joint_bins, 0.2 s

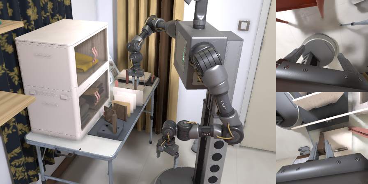R joints 85 71 -122 116 -57 -17 -119, 344 -463 145, 0 0 -100, 93 -36 1, 19. L joints -29 9 -17 117 2 -87 58, 209 211 -10, 0 -1 -100, 65 -76 1, 110. Torso joints 801. Base. Camera 460 1413 1006, -6 -90 -44, -100 6 2

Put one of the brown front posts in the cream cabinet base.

125 126 128 126 131 127 127 1 128 128 128 128 128 128 128 255 128 128 128 128
